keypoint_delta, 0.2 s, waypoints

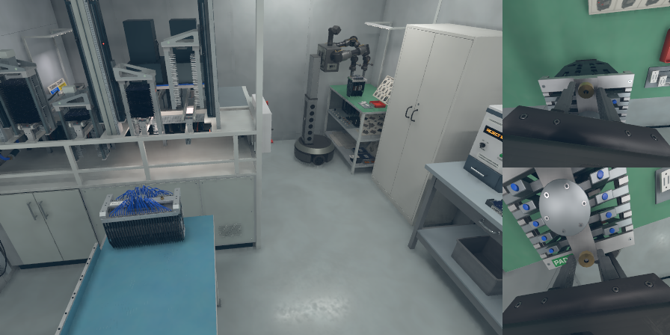R 1295 982 3963, 0 100 0, 1 0 -100, 40. L 1453 982 3981, -1 100 0, -19 0 -98, 40. Base. Camera 1252, 0 51 86, 100 1 0

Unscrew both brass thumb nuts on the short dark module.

R499500500531500494472500508 L500501500473499513528499488 B500500500
